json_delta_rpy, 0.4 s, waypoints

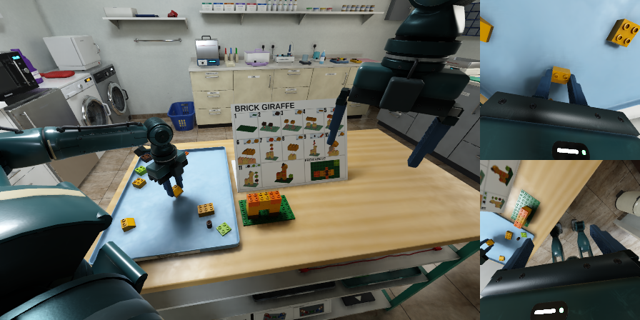R 444 6 315, 0 0 -100, 0 -100 0, 110. L 354 458 48, 1 0 -100, 100 5 1, 31. Base. Camera 103 47 483, 68 43 -59, 54 -84 0

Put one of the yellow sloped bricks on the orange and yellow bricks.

{"right": {"position": {"x": 0.0, "y": -0.2, "z": 0.0}}, "left": {"position": {"x": 14.7, "y": -39.2, "z": 35.1}, "rotation": {"roll": 0.5, "pitch": 0.3, "yaw": -24.2}, "grip": 0.00}, "base": {"forward": 0.3, "left": 0.2, "turn_left": 0.0}}
